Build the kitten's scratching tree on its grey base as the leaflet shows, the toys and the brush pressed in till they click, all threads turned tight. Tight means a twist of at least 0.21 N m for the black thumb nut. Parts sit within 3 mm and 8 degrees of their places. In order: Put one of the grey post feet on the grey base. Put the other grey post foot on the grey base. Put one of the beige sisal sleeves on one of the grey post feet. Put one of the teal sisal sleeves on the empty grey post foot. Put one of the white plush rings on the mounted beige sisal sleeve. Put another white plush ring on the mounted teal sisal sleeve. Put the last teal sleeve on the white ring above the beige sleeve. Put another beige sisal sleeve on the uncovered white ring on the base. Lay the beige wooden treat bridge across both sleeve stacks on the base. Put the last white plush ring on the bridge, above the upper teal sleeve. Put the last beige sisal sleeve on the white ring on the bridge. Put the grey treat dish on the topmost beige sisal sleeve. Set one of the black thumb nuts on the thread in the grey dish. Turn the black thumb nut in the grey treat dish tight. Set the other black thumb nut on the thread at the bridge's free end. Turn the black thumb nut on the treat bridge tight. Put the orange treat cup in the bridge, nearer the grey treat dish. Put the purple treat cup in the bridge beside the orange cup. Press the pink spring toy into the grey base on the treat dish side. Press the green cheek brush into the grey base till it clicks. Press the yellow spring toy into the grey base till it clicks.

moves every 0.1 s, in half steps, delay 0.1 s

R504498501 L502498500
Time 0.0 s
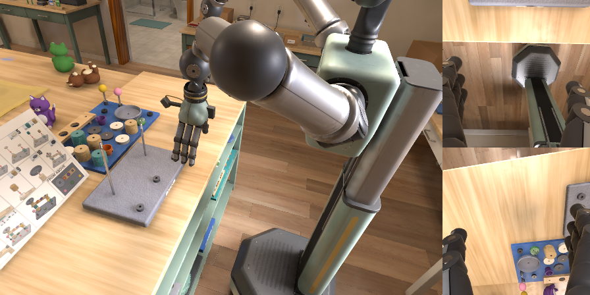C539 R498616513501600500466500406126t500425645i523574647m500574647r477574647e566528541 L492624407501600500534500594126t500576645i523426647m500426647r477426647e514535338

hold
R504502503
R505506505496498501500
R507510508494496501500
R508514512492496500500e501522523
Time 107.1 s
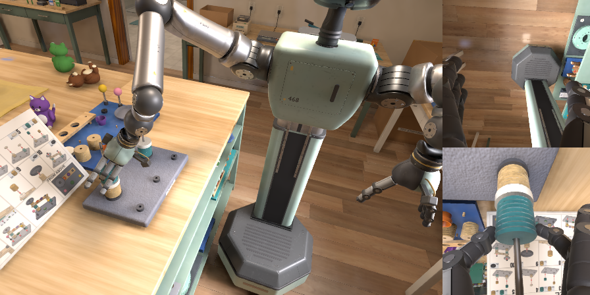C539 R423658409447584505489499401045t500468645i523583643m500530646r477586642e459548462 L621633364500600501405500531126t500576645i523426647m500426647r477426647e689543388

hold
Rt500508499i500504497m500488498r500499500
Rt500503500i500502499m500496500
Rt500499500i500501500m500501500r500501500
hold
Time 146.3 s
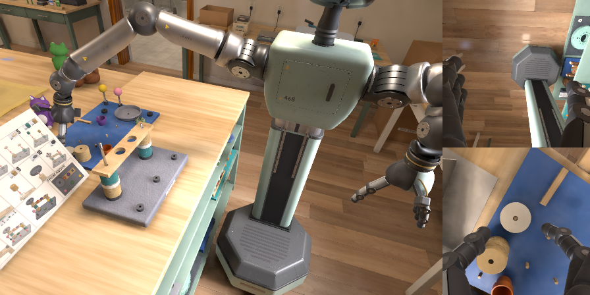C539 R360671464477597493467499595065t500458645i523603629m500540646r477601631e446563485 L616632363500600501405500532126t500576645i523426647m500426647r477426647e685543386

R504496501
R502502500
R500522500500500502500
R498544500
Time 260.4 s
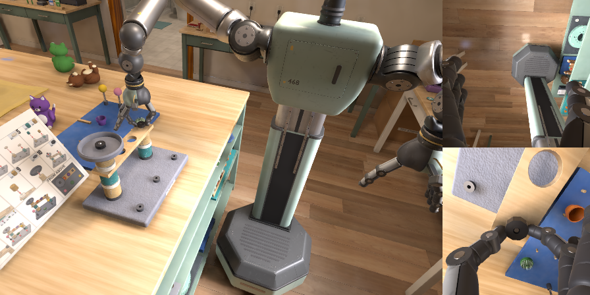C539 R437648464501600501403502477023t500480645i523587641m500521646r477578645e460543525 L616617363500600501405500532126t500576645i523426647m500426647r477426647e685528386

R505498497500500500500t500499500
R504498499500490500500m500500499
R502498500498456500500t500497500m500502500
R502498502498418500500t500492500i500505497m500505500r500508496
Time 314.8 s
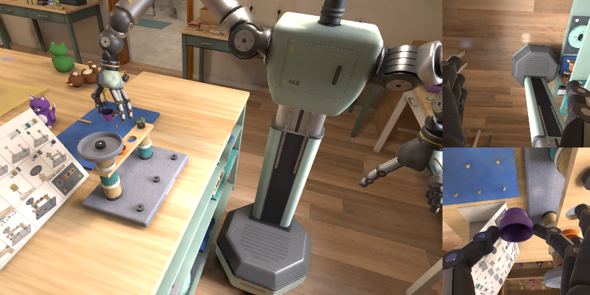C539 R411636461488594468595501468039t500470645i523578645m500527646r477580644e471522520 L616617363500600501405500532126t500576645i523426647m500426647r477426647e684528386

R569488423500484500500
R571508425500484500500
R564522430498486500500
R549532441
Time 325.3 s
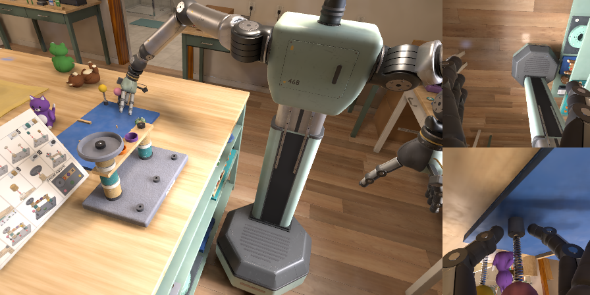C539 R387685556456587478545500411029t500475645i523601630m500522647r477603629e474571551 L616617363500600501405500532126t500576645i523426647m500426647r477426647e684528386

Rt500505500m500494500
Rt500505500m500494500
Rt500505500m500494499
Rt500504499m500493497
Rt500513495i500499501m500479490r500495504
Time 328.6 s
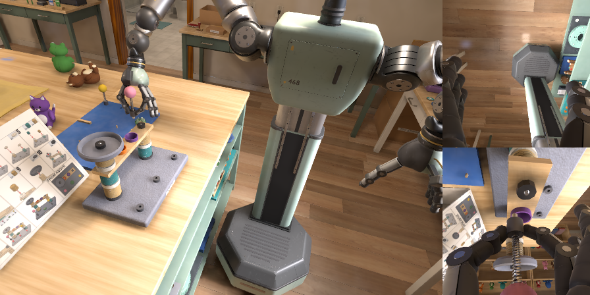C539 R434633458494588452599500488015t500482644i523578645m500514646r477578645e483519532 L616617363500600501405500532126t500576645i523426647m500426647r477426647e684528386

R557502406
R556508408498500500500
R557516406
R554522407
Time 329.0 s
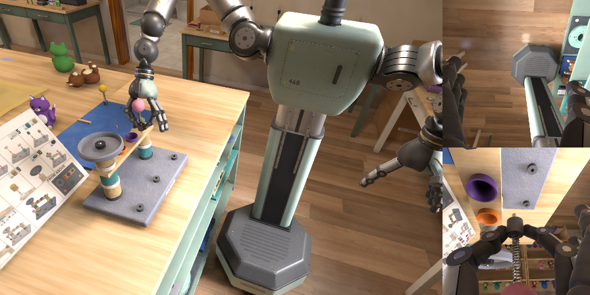C539 R446634438494588452599501488015t500482644i523578645m500514646r477578645e475521525 L616617363500600501405500532126t500576645i523426647m500426647r477426647e684528386

R552530409
R546538409
R534546415e425582429
R526556417e427604429
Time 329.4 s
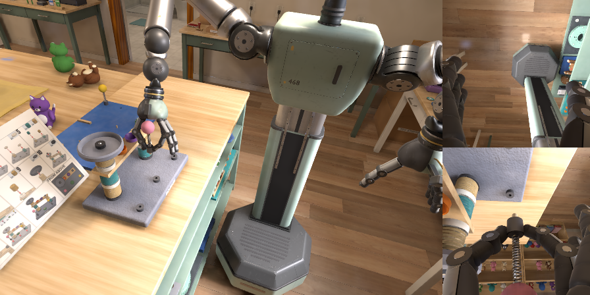C539 R456641417494588452599500488015t500482644i523578645m500514646r477578645e459532513 L616617363500600501405500532126t500576645i523426647m500426647r477426647e685528386

R515556430e440612445
R500546451e460600467
R492536470e475586483
R489530475e485554476
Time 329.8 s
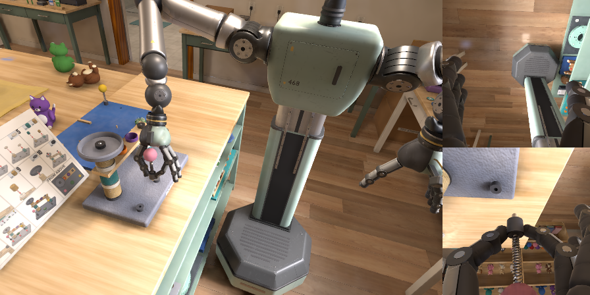C539 R459653402494588452599500489015t500482644i523578645m500514646r477578645e447554501 L616617362500600501405500532126t500576645i523426647m500426647r477426647e685528386

R486532477e493506458
R474546468e497470428
R459562461e499472410
R458564467e499488418
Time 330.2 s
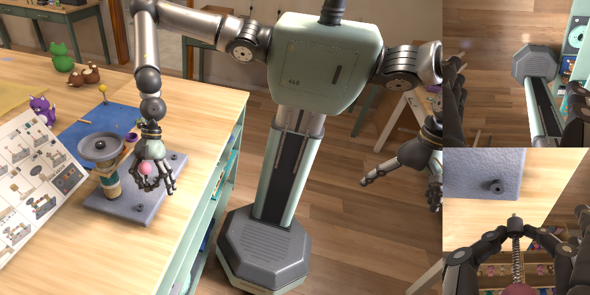C539 R455662396494587452599501488015t500482644i523578645m500514646r477578645e444557492 L616617363500600501405500532126t500576645i523426647m500426647r477426647e685528386

R462556478e499502436
R477532491
R492512500
hold
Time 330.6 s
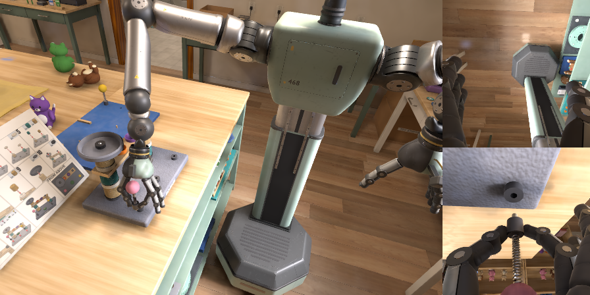C539 R447674390494588452599500489015t500482644i523578645m500514646r477578645e444557479 L616617362500600501405500532126t500576645i523426647m500426647r477426647e685528386

hold
R506498518
R509502533502500498500
R508506530
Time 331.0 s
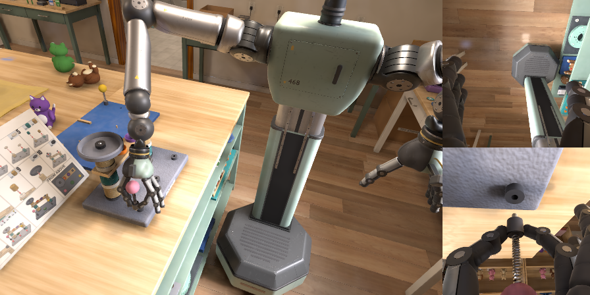C539 R447674392494587452599500489015t500482644i523578645m500514646r477578645e444557481 L616617363500600501405500532126t500576645i523426647m500426647r477426647e685528386

R506510520
R504510511
R503510505
R502508502
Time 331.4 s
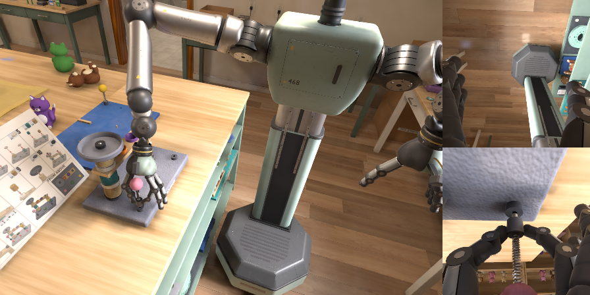C539 R448676396495588453599500489015t500482644i523578645m500514646r477578645e444559484 L616617363500600501405500532126t500576645i523426647m500426647r477426647e685528386

R502508502
hold
hold
hold
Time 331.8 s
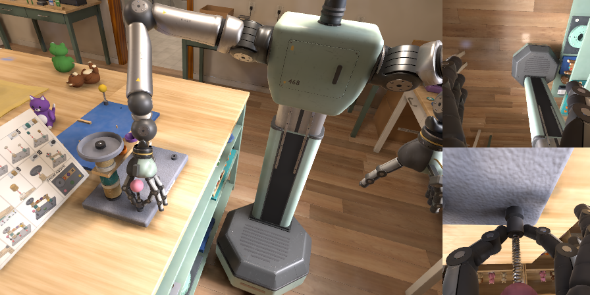C539 R448678396495588453599500489015t500482644i523578645m500514646r477578645e443559483 L616617363500600501405500532126t500576645i523426647m500426647r477426647e685528386

hold
R502504500
R502510502
R502514502
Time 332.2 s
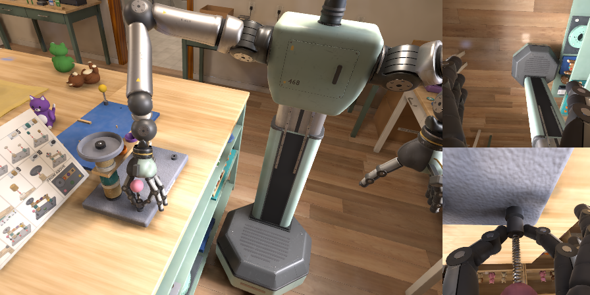C539 R448679396495588453599500489015t500482644i523578645m500514646r477578645e443560483 L616617363500600501405500532126t500576645i523426647m500426647r477426647e685528386

R503516505
hold
Rt500524488m500465480
R503514505
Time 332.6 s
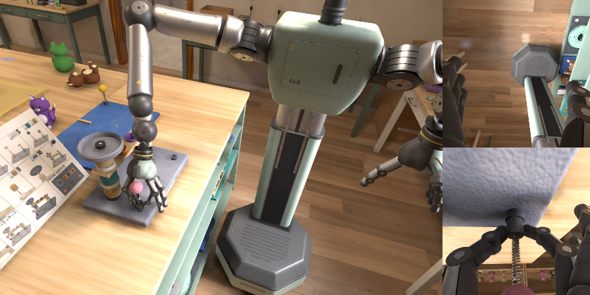C539 R448679396494587452599500489014t500482644i523578645m500514646r477578645e443560482 L617617363500600501405500532126t500576645i523426647m500426647r477426647e685528386

hold
R503512505t500524489m500464479
R503506505
R503502505
R503496505
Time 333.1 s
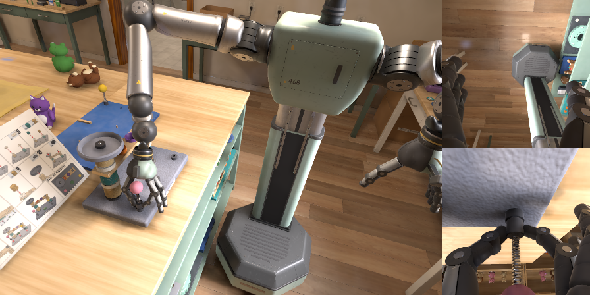C539 R448679396495588452599500489014t500482644i523578645m500514646r477578645e443560482 L617617363500600501405500532126t500576645i523426647m500426647r477426647e684528386

R503492505
R503492505
hold
hold
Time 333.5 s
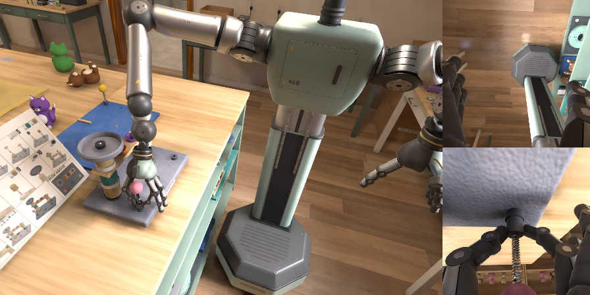C539 R448679396495588453599500489015t500481644i523578645m500514646r477578645e443560482 L616617362500600501405500532126t500576645i523426647m500426647r477426647e685528386

Rt500513495m500480491
R504492503t500500499m500499500
Rt500499500m500501500
hold
Rt500500499m500500499
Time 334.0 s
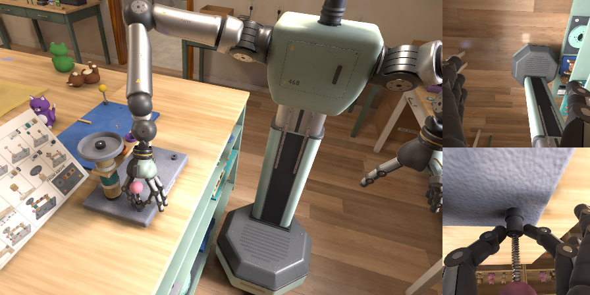C539 R448679396495588453599500489019t500479644i523578645m500516647r477578645e443560483 L616617363500600501405500532126t500576645i523426647m500426647r477426647e685528386

Rm500500499
Rt500496500i500502499m500505500r500502499
Rt500490500i500512494m500512500r500513493
Rt500485500i500517491m500514500r500516491
Rt500486500i500516490m500514500r500516490
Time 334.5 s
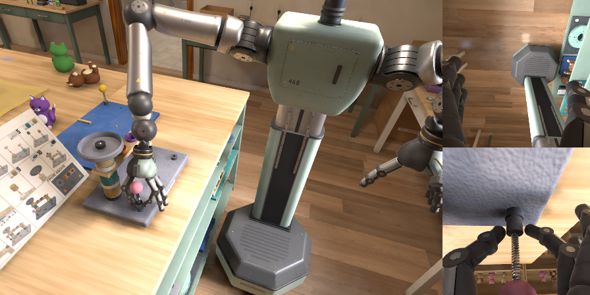C539 R448678396495588453599500489027t500476644i523581644m500520646r477581644e443560483 L616617363500600501405500532126t500576645i523426647m500426647r477426647e685528386

Rt500487500i500512491m500512500r500513491
Ri500508493m500509500r500510492
Rt500496500i500507494
hold
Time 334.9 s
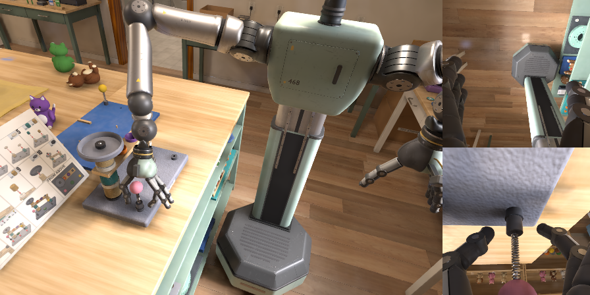C539 R448678396495588453599500489057t500461644i523598633m500535646r477600632e443560483 L616617363500600501405500532126t500576645i523426647m500426647r477426647e685528386

Rr500504496
Rt500500501r500504496
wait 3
R502496502
R502492511
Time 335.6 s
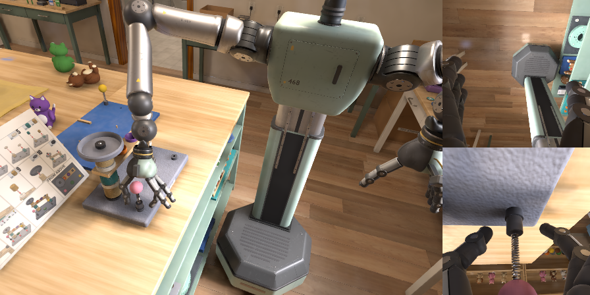C539 R448678396495588453599500489060t500460645i523602629m500538646r477599633e443560483 L616617363500600501405500532126t500576645i523426647m500426647r477426647e685528386

R503484525
R507476536
R512470539e505498554
R525458538e510464529
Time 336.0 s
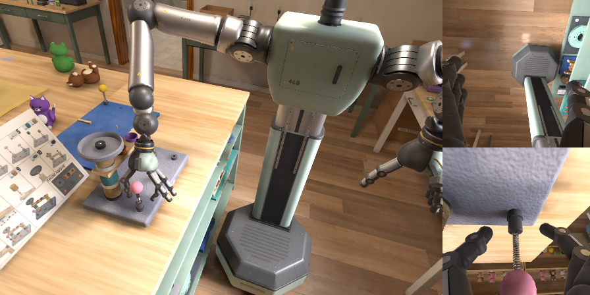C539 R449675401495588452599499489060t500460645i523602629m500538646r477599633e444561491 L616617363500600501405500532126t500576645i523426647m500426647r477426647e685528386

R538440541e519424514
R542424546502498500500e530398512
R534418554506496501500e543390517
R519414563508494500500e556386524
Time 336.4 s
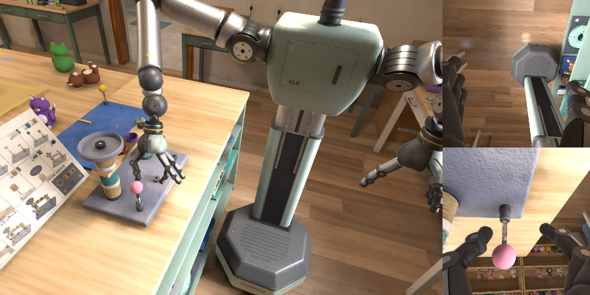C539 R456661410495588453599500490060t500460645i523602629m500538646r477599633e448547496 L616617363500600501405500532126t500576645i523426647m500426647r477426647e685528386

R506422571511494498500i500501500e565396532
R492426576511492498500e572406538
R483436582513490499500e571424543
R472444586515488499500e559456561
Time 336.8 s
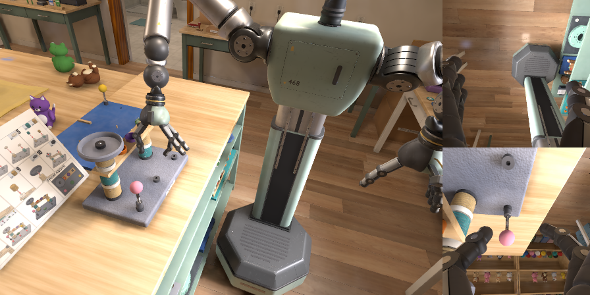C539 R456645426498591459600500494061t500460645i523603629m500538646r477599633e462523504 L616617363500600501405500532126t500576645i523426647m500426647r477426647e685528386

R465456589514488501500e543490578
R458470593516490501500e532512580
R458484595516490499500e524516560
R456494595516488499500e517516544
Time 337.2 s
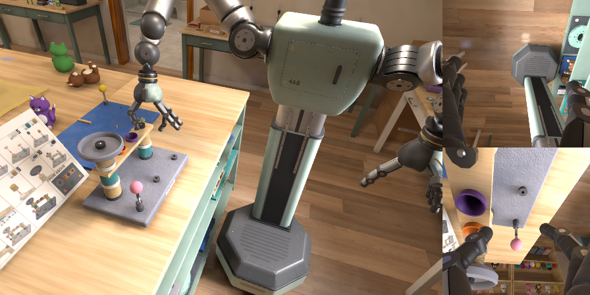C539 R449637445500595469600501502061t500460645i523603629m500538646r477599633e473519520 L617617363500600501405500532126t500576645i523426647m500426647r477426647e685528386

R456502595518488502500e513504525
R458512593518488502500
R460520594516488501500
R462526594516488503500
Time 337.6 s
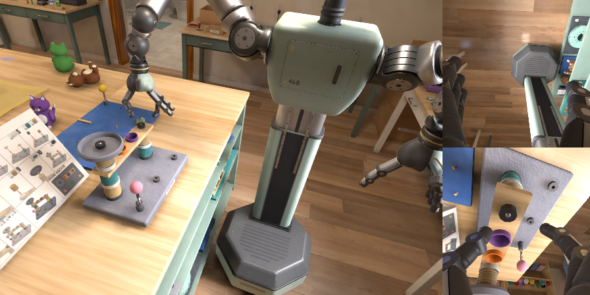C539 R439638466502598481599500511061t500460645i523603629m500538646r477599633e477520526 L616617363500600501405500532126t500576645i523426647m500426647r477426647e685528386

R462528592516490503500
R462534594514490503500
R465540591514490503500
R467542589513492505500
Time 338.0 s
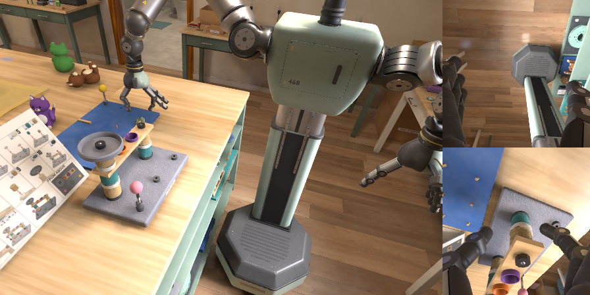C539 R431645486502600491598500519061t500460645i523603629m500538646r477599633e476519525 L616617363500600501405500532126t500576645i523426647m500426647r477426647e685528386

R469546590511492504500
R471548588510494502500
R472552586508496502500
R472556584e470532496
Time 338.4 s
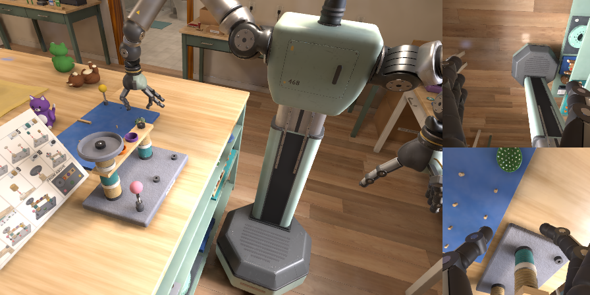C539 R424656505501600499597499524061t500460645i523603629m500538646r477599633e471524524 L616617363500600501405500532126t500576645i523426647m500426647r477426647e685528386

R474560583502498502500e468538495
R479554569e473542502
R487550552
R493532531
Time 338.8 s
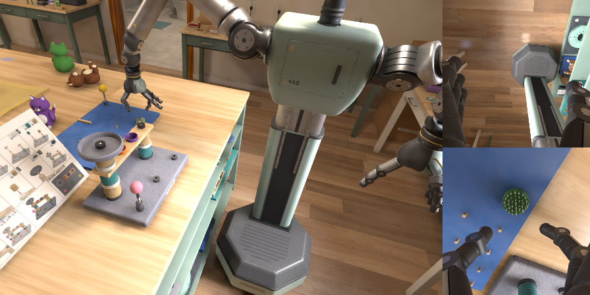C539 R419668522500600500597500526061t500460645i523603629m500538646r477599633e465532523 L616617363500600501405500532126t500576645i523426647m500426647r477426647e685528386

R499514514
hold
hold
hold
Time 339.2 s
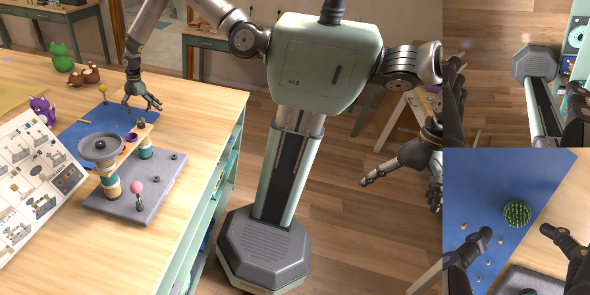C539 R418672524500600500597500526061t500460645i523603629m500538646r477599633e463536524 L616617363500600501405500532126t500576645i523426647m500426647r477426647e685528386

R504520501
R504544501
R504554499
R504550499
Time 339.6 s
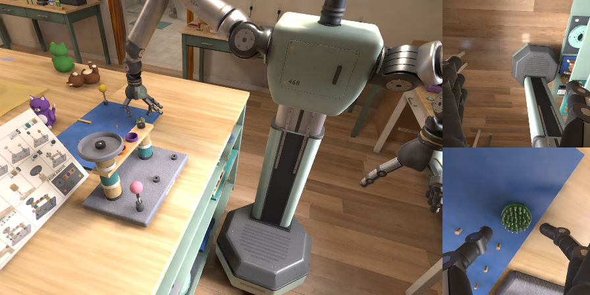C539 R418678524500600500597500526061t500460645i523603629m500538646r477599633e461539524 L616617363500600501405500532126t500576645i523426647m500426647r477426647e685528386

R504540499
R504528501
R502514500
hold
